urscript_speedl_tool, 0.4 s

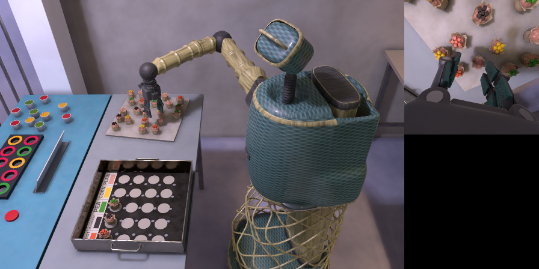R -304 1147 1535, -1 100 -1, 84 2 54, 55. Base. Camera 1261, -3 65 76, 100 5 0

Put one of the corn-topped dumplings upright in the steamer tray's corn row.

speedl(in_tool([0.114, 0.114, 0.047, 0.02, 0.01, 0.08]), a=5)
rq_move(131)
set_base([0.000, 0.000, 0.000])
